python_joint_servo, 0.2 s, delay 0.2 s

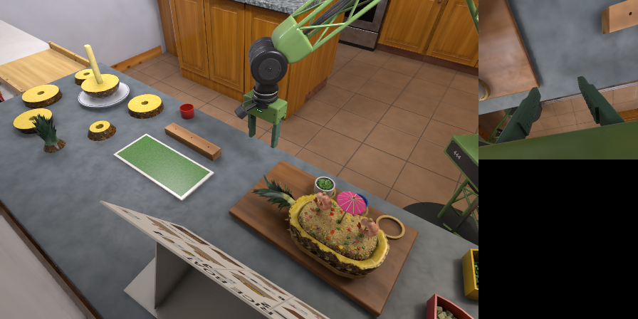R joints 1 37 93 0 50 -48, 896 -16 85, -1 1 -100, 72 -69 -1, 69. Torso joints 537. Base. Camera 1017 661 650, -5 -72 -69, -100 8 -1
arm.servo_j([0.021, 0.653, 1.615, 0.007, 0.881, -0.833])
arm.gripper.move(0.069)
torso.move(0.537)
base.move(0.000, 0.000, 0.000)

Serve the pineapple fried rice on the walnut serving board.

arm.servo_j([0.111, 0.759, 1.382, 0.002, 1.003, -0.920])
arm.gripper.move(0.072)
